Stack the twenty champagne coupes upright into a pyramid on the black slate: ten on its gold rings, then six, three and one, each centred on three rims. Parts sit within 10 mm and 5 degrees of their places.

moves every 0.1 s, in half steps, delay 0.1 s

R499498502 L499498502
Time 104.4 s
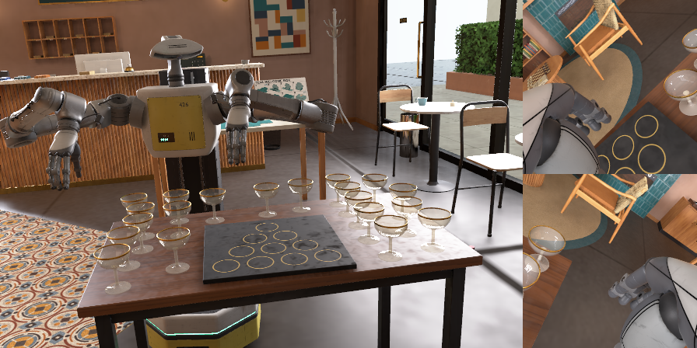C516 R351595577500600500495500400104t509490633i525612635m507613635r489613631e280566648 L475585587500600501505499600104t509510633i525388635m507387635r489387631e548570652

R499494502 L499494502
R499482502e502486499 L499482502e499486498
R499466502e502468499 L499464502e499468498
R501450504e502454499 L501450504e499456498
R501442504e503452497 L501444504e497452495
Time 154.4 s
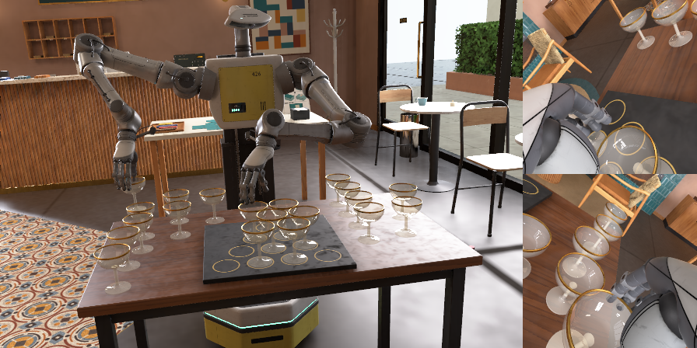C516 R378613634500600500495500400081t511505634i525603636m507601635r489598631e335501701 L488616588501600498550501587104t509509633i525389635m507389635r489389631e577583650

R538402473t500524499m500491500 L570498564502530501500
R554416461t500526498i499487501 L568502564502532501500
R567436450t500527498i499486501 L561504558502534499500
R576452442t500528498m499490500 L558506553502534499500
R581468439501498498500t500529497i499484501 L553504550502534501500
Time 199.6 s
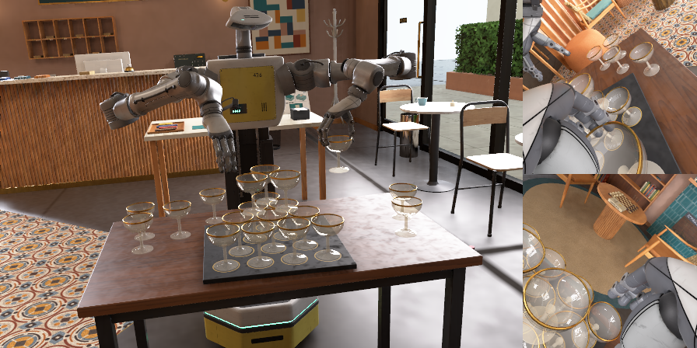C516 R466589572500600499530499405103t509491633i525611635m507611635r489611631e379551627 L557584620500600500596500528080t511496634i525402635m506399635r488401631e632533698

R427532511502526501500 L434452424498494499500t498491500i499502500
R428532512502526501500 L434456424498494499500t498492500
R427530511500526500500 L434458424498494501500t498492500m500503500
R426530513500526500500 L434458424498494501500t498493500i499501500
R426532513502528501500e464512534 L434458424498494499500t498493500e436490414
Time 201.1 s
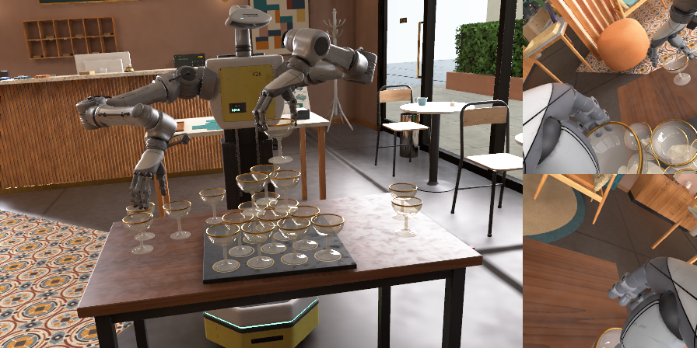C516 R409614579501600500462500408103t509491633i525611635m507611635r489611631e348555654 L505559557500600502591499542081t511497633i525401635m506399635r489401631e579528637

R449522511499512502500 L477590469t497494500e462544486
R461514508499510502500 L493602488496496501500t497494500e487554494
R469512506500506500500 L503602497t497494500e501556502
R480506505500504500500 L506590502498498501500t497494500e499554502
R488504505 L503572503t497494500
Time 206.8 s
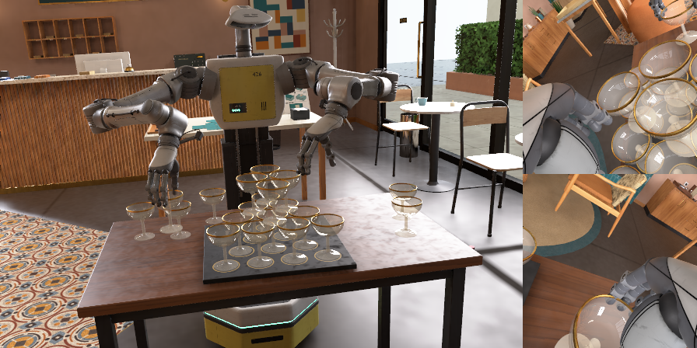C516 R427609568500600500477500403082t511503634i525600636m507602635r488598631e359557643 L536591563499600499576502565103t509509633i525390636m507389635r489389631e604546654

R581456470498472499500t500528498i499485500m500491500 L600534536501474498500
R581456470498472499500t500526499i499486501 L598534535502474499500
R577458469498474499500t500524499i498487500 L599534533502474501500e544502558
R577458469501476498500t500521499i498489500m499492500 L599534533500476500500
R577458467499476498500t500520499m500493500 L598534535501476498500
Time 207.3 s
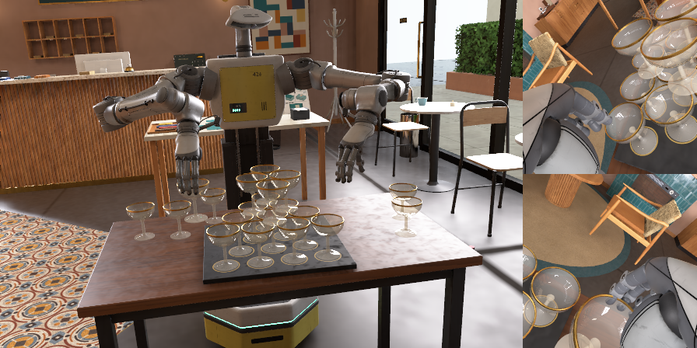C516 R448598560499600500502500400080t511504634i526599636m507601635r489598631e372554631 L562601572499600499559501581103t509509633i525390636m507389635r489389631e618548670

R579458470498478499500t500519500i499490501e566494462 L596534534501476498500
R577458469498480499500t499518500i499492501m500494500r501497500 L599532533500478500500
R576460471498482499500t499516500i499493500m500495500 L597532533500480500500
R570470471498486499500t499516500 L594532534501482498500
R560490477498492499500t499518500i499491500m500494500 L589532532501484498500
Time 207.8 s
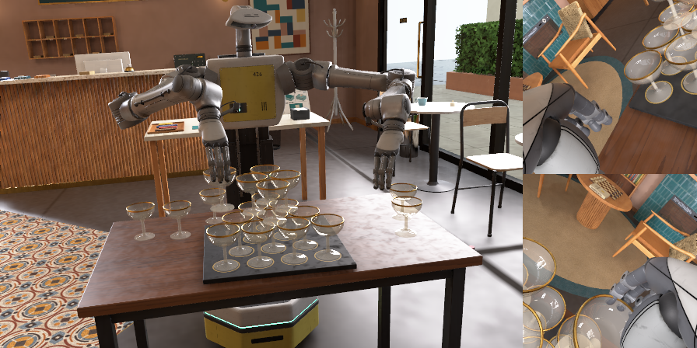C516 R468588551500600500521500402081t511503634i525599636m507601635r489598631e389550622 L588610580499600499541501591103t509509633i525390636m507389635r489389631e628548687

R537514485499496498500t499517500i499492501 L572532526502486499500
R516530494t499515500i499493501m500495500 L551530518502490501500
R501530498t499514500 L526524511500494500500e501504504
R498520501t499515500 L511518507
R497508503t499517500i499492500 L501510504
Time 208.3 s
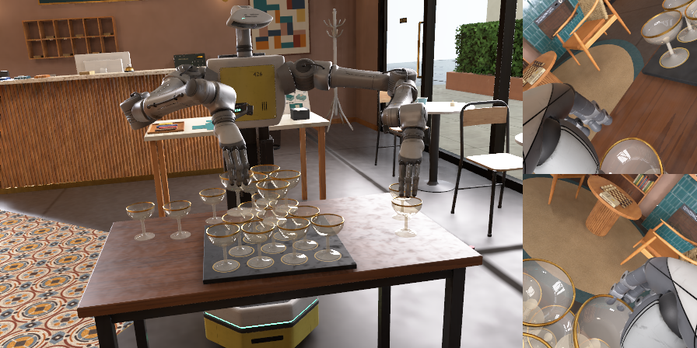C516 R478591548500600500525500403081t511503634i525599636m507601635r489598631e398551619 L605618586499600500531500595103t509509633i525390636m507389635r489389631e631548695

Rt499517500m500494500
Rt499517500
Rt499516500
Rt499515500i498493501m500495500
Rt499514500
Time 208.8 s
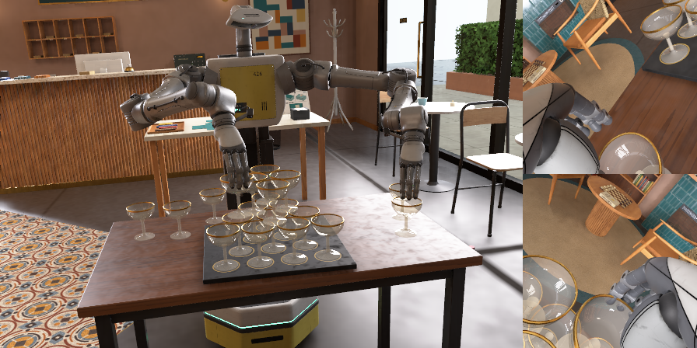C516 R478593548500600500525500403081t511503634i525599635m507601635r489598631e397552620 L605620586500600500531500595103t509509633i525390636m507389635r489389631e631549695

R495496503t499514500i499494500 L496496501
R493498502t499515500i499493500 L494496500
Rt499518500i499491500m500494500 L494496500
Rt499517500i499492501
R497496503t499515500i499493501m500495500
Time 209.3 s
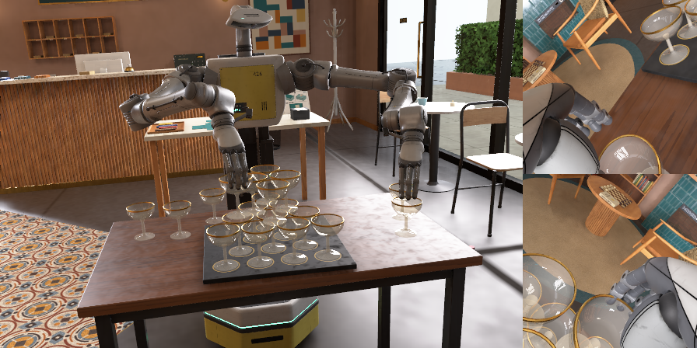C516 R477593548500600500525500403081t511503634i525599635m507601635r489598631e397552620 L605620586500600500531500595103t509509633i525390636m507389635r489389631e631549694

Rt499514500
R497498503t499514500 L497500503
R499506502t499517500i498492500 L498512501
R499514502t499518500m500494500 L499524502
R499522502t499518500 L499536502
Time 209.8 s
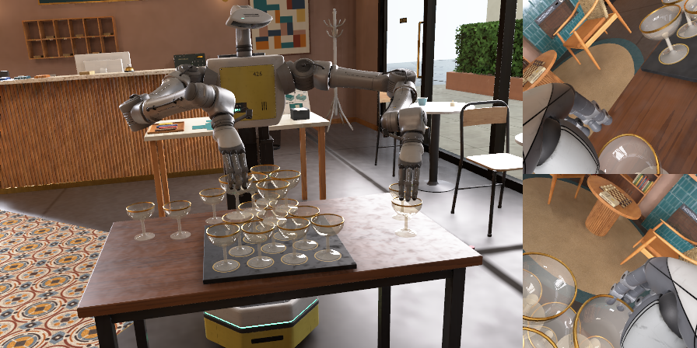C516 R477594548500600500525500403081t511503634i525599636m507601635r489598631e397552620 L605622586500600500531500595103t509509633i525390636m507389635r489389631e630550694

R499526502t499517500e508522502 L499540502
R499522504t499516500m500495500e508522502 L498534501
R497514503t499515500i499493501 L498524501
R498504501t499514500
Rt499514500 L497502503
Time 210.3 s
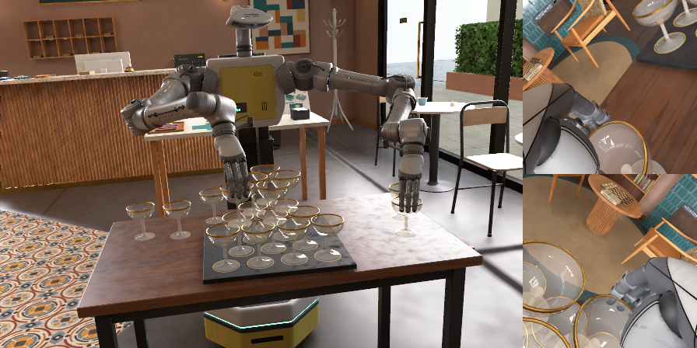C516 R478600548500600500525500403081t511503634i525599636m507601635r489598631e397556620 L605630586500600500531500595103t509509633i525390636m507389635r489389631e629555693

Rt499516500
R497498503t499518500i499491500m500494500
Rt499513500i499494500m500496500r500498500 Lt500497500m500502500r500502500
Rt500504500i500498500m500499500r500499500 Lt501493500i500503499m500506500r500506500
Rt500499500i500501500m500501500r500501500 Lt501491500i500506500m500509500r500509500
Lt501495500i500509499m500505500r500505500
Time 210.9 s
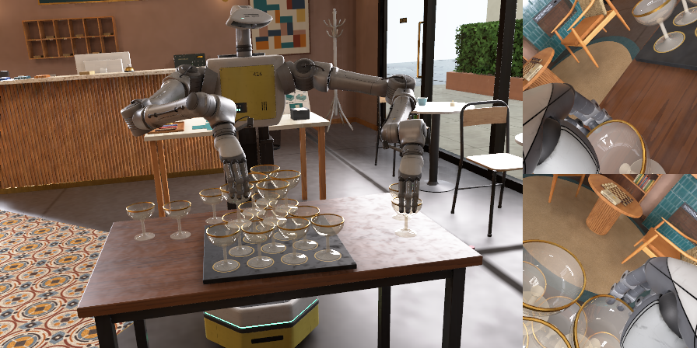C516 R478600548500600500525500403082t511502634i526599635m507602635r489598631e397556620 L605631586500600500531500595094t510504634i525393636m507393635r489393631e629555693

Rt500499500i500501500m500501500r500501500 Lt501495500i500504500m500505500r500505500
Ri500501500m500501500r500502500 Lt501496500i500504500m500505500r500504500
Rt500497500i500504500m500503500r500504500 Lt500490501i500504501m500503500r500506500
Rt499492500i499507500m500507500r500509500 Lt501476500i499513501m500507500
Rt499491500m500508500r500509500 Lt502462497i499520501m500511500r500502500
Ri499505500r500508500 Lt502465497i499518500r500505500
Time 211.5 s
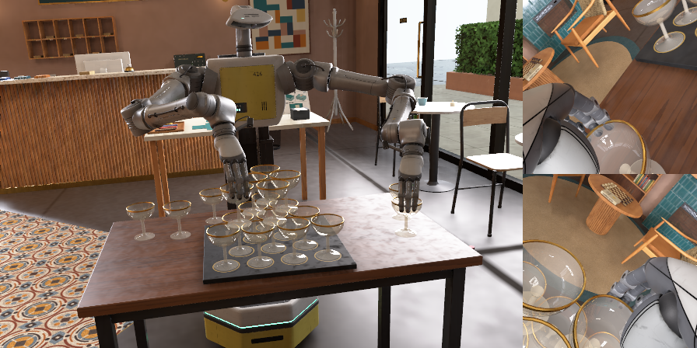C516 R478600548500600500525500403092t510497634i525605636m507606635r489603631e397556620 L605631586500600500531500595082t511497634i525400636m507398635r489401631e629555693

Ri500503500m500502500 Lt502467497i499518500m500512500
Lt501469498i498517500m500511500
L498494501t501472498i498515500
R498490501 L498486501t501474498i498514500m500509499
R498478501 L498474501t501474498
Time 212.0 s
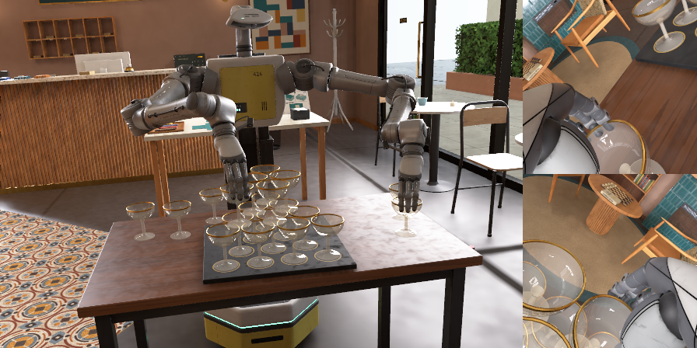C516 R478600548500600500525500403104t509491633i525610635m507611635r489611631e397556620 L605631586500600500531500595080t511496634i525401636m507398635r489401631e629555693

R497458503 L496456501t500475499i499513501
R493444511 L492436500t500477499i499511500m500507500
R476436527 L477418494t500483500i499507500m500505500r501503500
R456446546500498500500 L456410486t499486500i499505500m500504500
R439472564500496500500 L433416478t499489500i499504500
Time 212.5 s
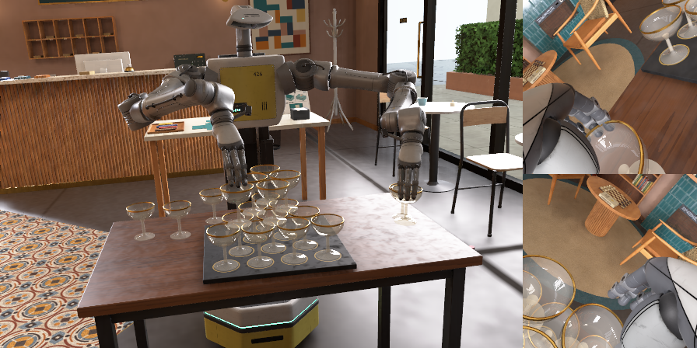C516 R476589550500600500525500403104t509491633i525610635m507611635r489611631e394551620 L603618585500600500531500595079t511496634i525402636m507399635r488402631e630549694

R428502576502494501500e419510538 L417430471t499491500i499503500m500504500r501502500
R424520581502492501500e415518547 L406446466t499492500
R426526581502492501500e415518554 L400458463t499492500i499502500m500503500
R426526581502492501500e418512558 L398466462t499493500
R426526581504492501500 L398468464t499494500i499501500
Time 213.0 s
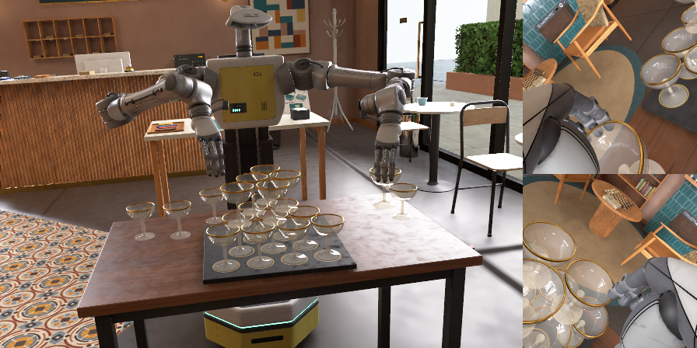C516 R459589568500600499530499405104t509491633i525610635m507611635r489611631e372552631 L582602577500600500531500595081t511497634i525401635m507399635r489401631e626548682

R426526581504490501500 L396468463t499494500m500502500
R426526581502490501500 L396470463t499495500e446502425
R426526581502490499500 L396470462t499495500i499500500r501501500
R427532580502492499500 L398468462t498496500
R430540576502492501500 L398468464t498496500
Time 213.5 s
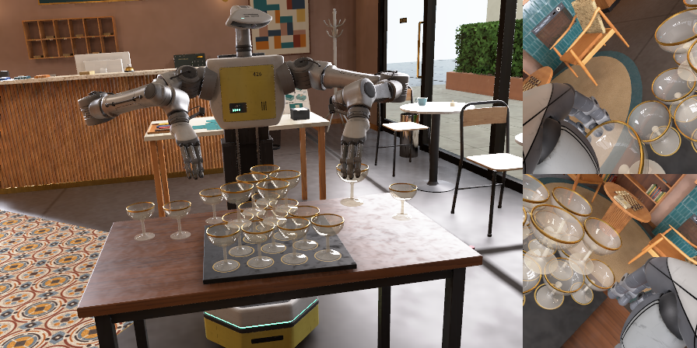C516 R439595588500600499538499408104t509491633i525610635m507611635r489611631e351550650 L556595566500600501531500595082t511497633i525401635m507398635r489401631e613549664

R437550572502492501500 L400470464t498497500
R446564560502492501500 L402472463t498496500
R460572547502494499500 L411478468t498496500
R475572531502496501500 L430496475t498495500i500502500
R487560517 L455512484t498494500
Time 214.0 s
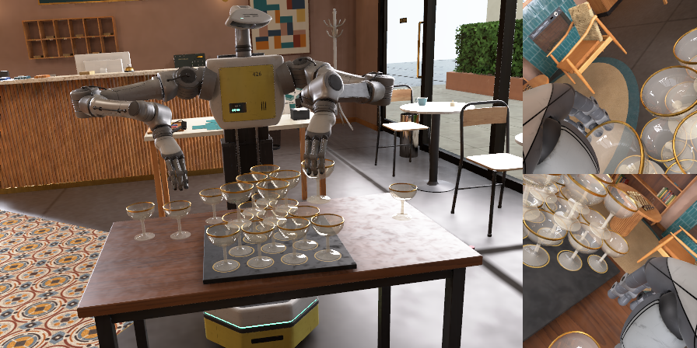C516 R424610604500600499544499410104t509491633i525610635m507611635r489611631e337547669 L530588556500600501531499595082t511498633i524400635m507398635r489401631e595548647

R498540508500498500500 L481520493t498494501
R501522504 L498518501t498495501
R501510504 L503510505t498496500i500501500m500501500r500501500
R501502504 Lt498492500i500502501m500502500r500502500
Lt498486500i500506501m500504500
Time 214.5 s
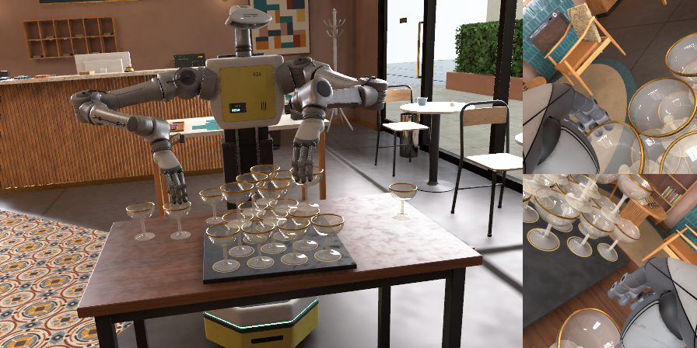C516 R422620606500600500546500411104t509491633i525610635m507611635r489611631e337551672 L524592553500600500531500595082t511498634i525401635m507398635r489401631e590551645

Lt499482500i500509501m500506500r500503500
Lt498483500
Lt498483500m499507500
R504498501 L503498503t498484500r500503500
R506498502 L507498504t498485500i499507500m500506500
Lt498486500i499506500
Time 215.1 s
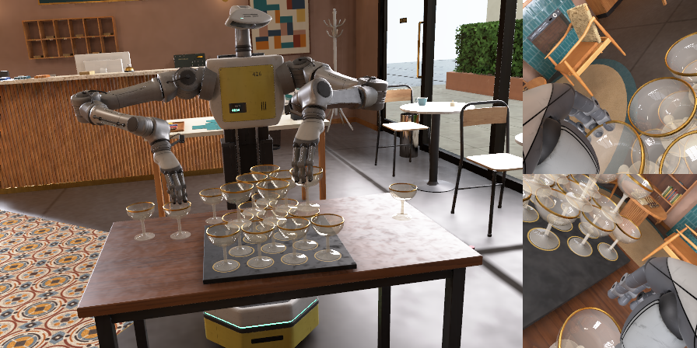C516 R422620606500600500546500411104t509491633i525610635m507611635r489611631e337551672 L524592553500600500531500595080t511496634i526402636m507399635r489401631e590551645

Lt498486500m500505500
Lt498487500
Lt498488500i499505500
L501498502t498489500i499504500m500504500
R502508501 L500504500t498490500
R502522501 L498514499t498490500e493502496
R501536502 L499522502t497491500i500503501
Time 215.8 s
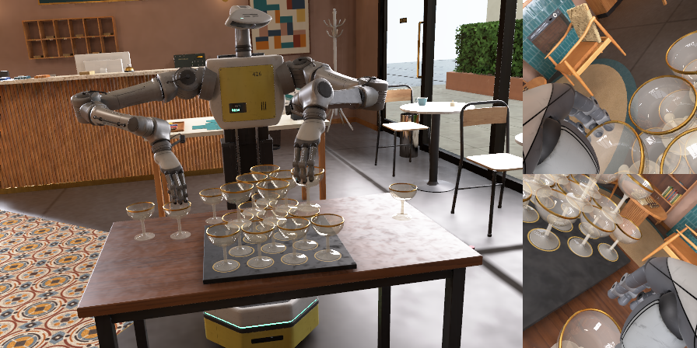C516 R423621606500600500545500411104t509491633i525610635m507611635r489611631e337552671 L525593553500600500531500595081t511497634i525401635m507399635r488402631e591552645

R501540502 L501526502t497491500m500503500r501502500
R501532502 L501524502t497492500
R501522502 L501516502t497489500i500505500m500504500
R501512502 L501506502t498484500i499507500m500505500r501503501
Lt498483500m500506500
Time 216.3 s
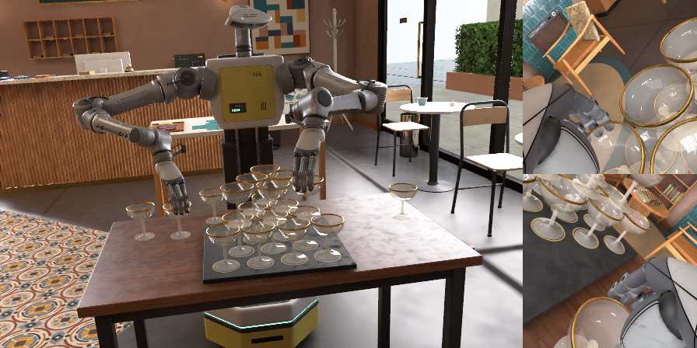C516 R423630606500600500546500411104t509491633i525610635m507611635r489611631e338557671 L524599553500600500531500595081t511497634i525401636m507399635r489402631e590554645

Lt498485500m500505500
L503498503t497487500i499505500r500502500
Rt500503500i500498500m500498500r500498500 Lt498491500i500503500m500503500r500501500
Rt501506500i500495500m500495500r500494500 Lt499497500i500501500m500501500
Rt501509500i500492500m500492500r500491500 Lt500501500i500500501m500499500r501500500
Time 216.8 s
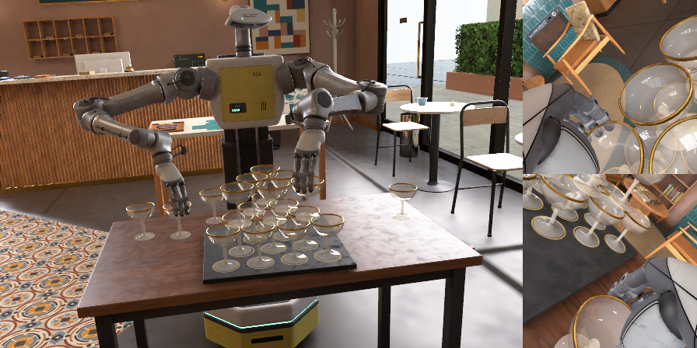C516 R423631606500600500546500411100t509493634i525609636m507610635r489610631e338558672 L524600553500600500531500595081t511497634i525401635m507399635r489401632e590554645

Rt501505500i500491500m500490500r500495500 Li500499500r500499500
Rt501505500i500496500m500495500r500495500 Lm500499500
Rt501504500i500497500m500495500r500495500 Lt500501500i500499500m500499500r500498500
Rt501516501i500494501r500494500 Lt500503500i500497500m500497500r500497500
Rt501531499i499485501m500492500 L501498502t499507500i500494500m500494500r500493500
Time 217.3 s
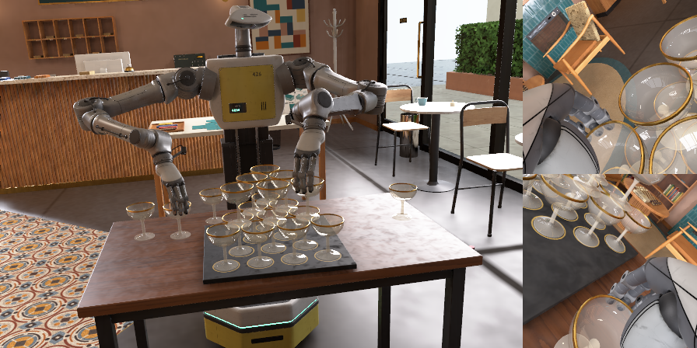C516 R423631606500600500546500411084t510501633i525600636m507601635r489600631e338558672 L524600553500600500531500595085t510499633i526400636m507397635r489400632e590554645

Rt502538497i499480500m499489499 Lt499509500i499494501m500491500r500490500
Rt501534497i499481500r500494500 Li499492500
Rt501532497m500488499 Lm499497500
Rt501529498i498483500m500489500 Lm499500500
R501496502t501527498i498485500m500490499 Lt500499500
R501488502t500524499i498486500m500491500r500496500 L501490502m500501500
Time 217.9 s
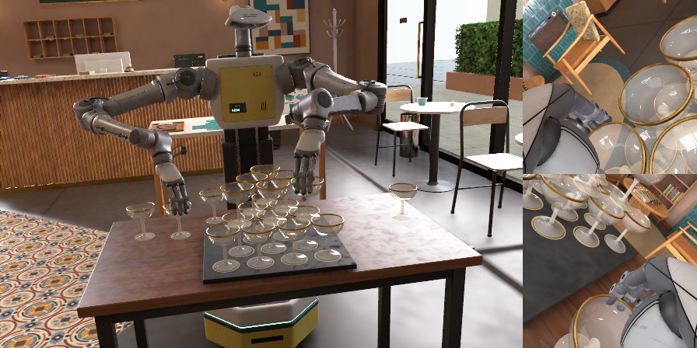C516 R423631606500600500546500411080t511504634i525599636m507601635r488598631e338558672 L524600553500600500531500595104t509509633i525390636m506388635r489389632e590554645

R501478502t500523499i499488500m500492500 L501478502
R501460502t500521500i499489501 L503458503
R503442503t500520500i499490501m500493500r501497500 L507442506
R506422500t499518500 L522430518
R513408497t500522499i499488500 L544434535
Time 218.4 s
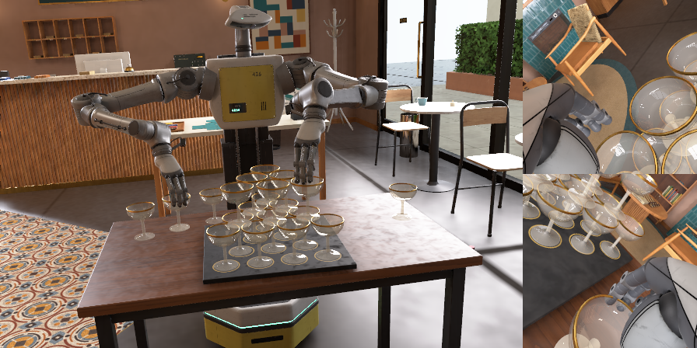C516 R423622606500600500545500411081t511503634i525599636m507601635r488597631e337553671 L525591553500600500531500595102t509508633i525390636m506389635r489389632e591551645

R524400494t500526499i499487500m500492500r501496500 L567460551
R538398490t500526499i499486500m500491500 L583494562e575488558
R552404485t500525499i499487500 L590520566e575504566
R562412479t499523499i498489500m500492499 L590530566e572508571
R569420475t499522499m500493499 L585536567e567508574
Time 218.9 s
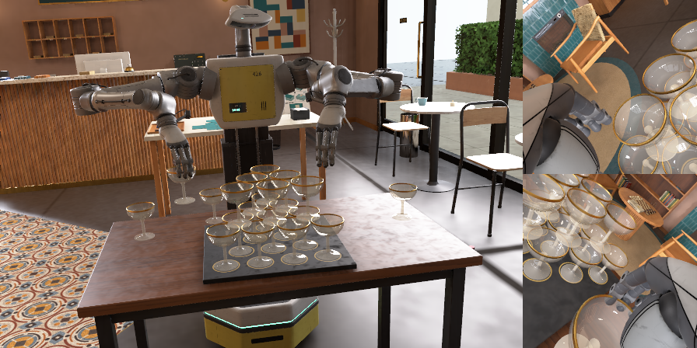C516 R431597603500600500545500411080t511503634i526598636m507601635r489597631e340544664 L543586567500600499531501595102t509508633i525390636m506389635r489389632e607546657

R576426473t499520500i498490501r500497500 L585538567e562506577
R582432473t499519500i499491501m500494500 L585536567e559498580
R587438470t499517500i499492500 L587536567
R587442470t499518500i499491500 L586536565
R589444468t499520500i499490500m500493500 L584534564
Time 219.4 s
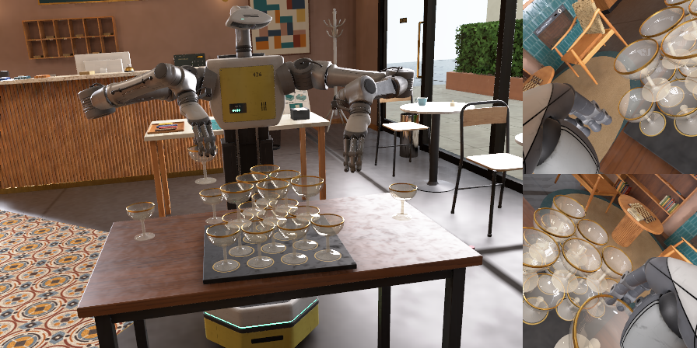C516 R452580595500600500545500411081t511503634i525599636m507601635r489597631e356545643 L565596584500600499531501595102t509508633i525390636m506389635r489389632e624546679

R587444470t499519500 L584534564
R587446470t499518500i499491501m500494500 L584534566
R587444470t498517500i499492501 L584532566
R587446470t498516500 L582532566
R587446470t498517500 L582534564
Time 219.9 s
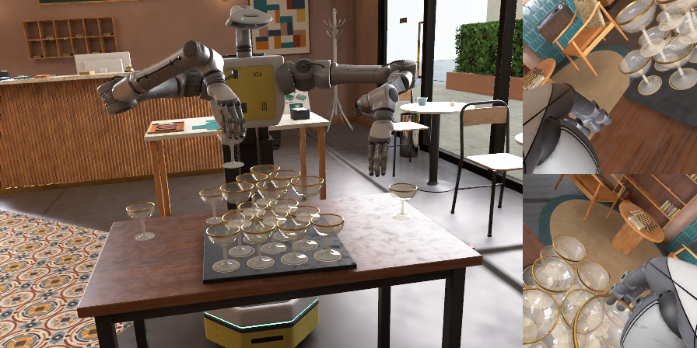C516 R476566587500600501545501411081t511503634i525599636m507601635r489597631e379539626 L587605601500600499531501595102t509508633i525390636m506389635r489389632e634541702

R585448469t498520500i499490500m500493500e595478462 L582534564
R583464469t498521500 L580532563
R576486471t498521500 L575532560
R551518481t498520500 L561532550
R523540492t498519500 L542530536
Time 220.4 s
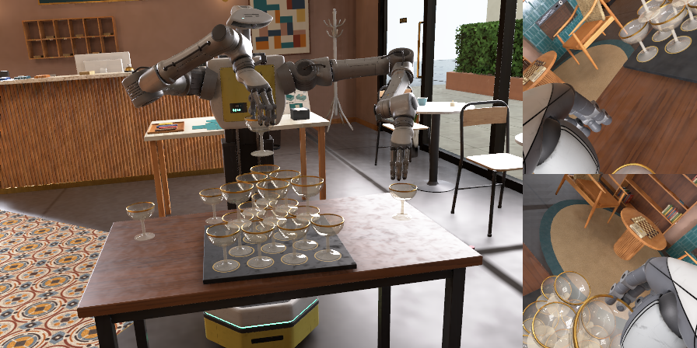C516 R498558579499600501546501411081t511503634i525599635m507601635r489598631e402533617 L608614617500600500531501595102t509508633i525390636m506389635r489389632e636531719

R501540498t498519500 L521526520
R496526501t498519500 L508520510
R496510501t498519500i498491501m500494500 L501510504
Rt498518500r501497500
Rt498518500
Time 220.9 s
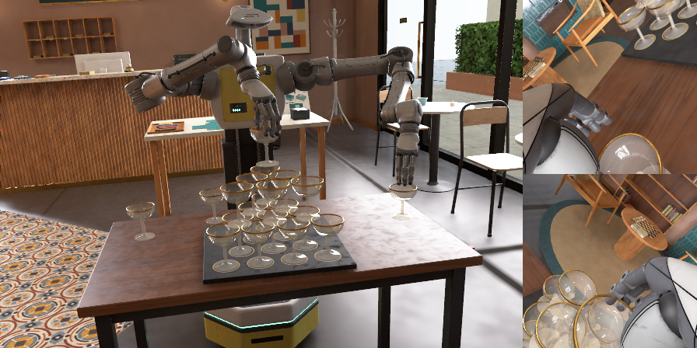C516 R499565578500600500545500411081t511503634i525599636m507601635r489598631e404537616 L613620621500600500531500595102t509508633i525390636m506389635r489389632e637531723

R497498503t498521499i499489500m500493500
Rt498524499i499487500m500492500r501496500
Rt498525499
Rt498523499i498488501 L496498501
R493498502t497520500i498490501m500493500 L493496502
Rt497519500r501497500 L493496502
Rt497520499
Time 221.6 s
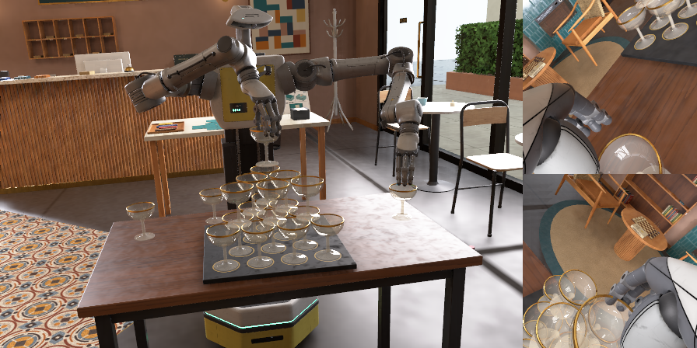C516 R499565578500600500545500411081t511503634i525599636m507601635r489597631e404537616 L612620621500600500531500595102t509508633i525390636m506389635r489389632e637531722

Rt498524499i498488500m500492500r501496500
Rt498525499i498487500 L498498501
Rt498524499i498488500
R497504503t497522499i499489500 L498508501
R499512502t497521499i499490500m500493499 L498522499
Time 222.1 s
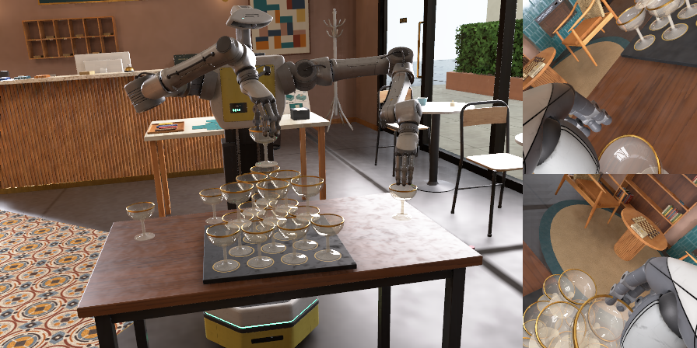C516 R499565578500600500545500411081t511503634i525598636m507601635r489597631e404537616 L612620621500600500531500595102t509508633i525390636m506389635r489389632e637531722

R499520502t497520500m501494500 L500536500
R499524502t497518500i498491501r500497500 L498542501
R498524501t497516500i498493501m500495500 L498536501
R497518503t497516500 L497526503
R497508503t497519500i499491500m500494500 L497512503
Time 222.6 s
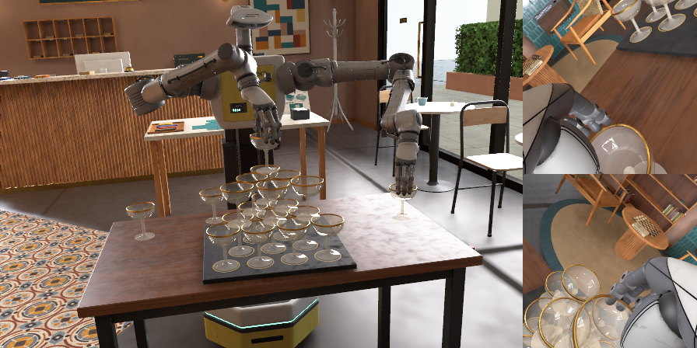C516 R499571578500600500546500411081t511503634i525599636m507601635r489597631e403540617 L612629620500600500531500595102t509508633i525390636m506389635r489389632e637538721

Rt497522499i499489500m500493500
Rt497522499
Rt497521500
Rt496519500i499491501
Rt496517500i499492501m501494500
Rt498509500i499495500m500497500r501498500 Lt501496500i500501500m500503500r500502500
Rt500501500i500499500m500499500r500499500 Lt501492500i500504500m500506500r500506500
Rt500499500i500501500m500501500r500501500 Lt502490501i500507500m500509500r500509500
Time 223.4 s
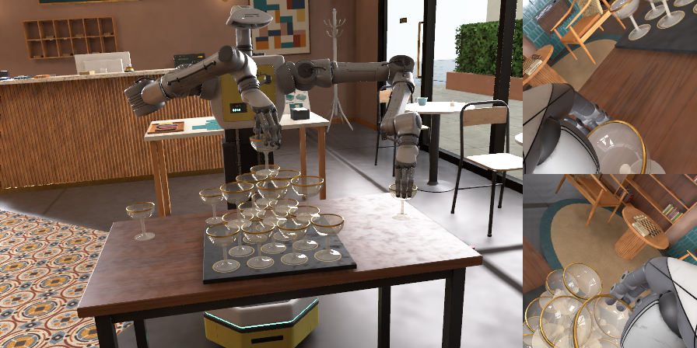C516 R499572578500600500545500411082t511502634i525599636m507601635r489597631e403541617 L612631620500600500531500595098t509506634i525392636m506391635r489390632e637539721

Lt501495500i500494498m500505500r500510500
Ri500501500m500501500r500502500 Lt500501500m500505500r500504500
Rt500500501i500501500m500502500r500502500 Lt500495501i500499500m500501500
Rt499496500i500504500m500505500r500505500 Lt501478501i500513503m500506500
Rt499492500i500508500m500508500r500510500 Lt502462497i499523503m500509499
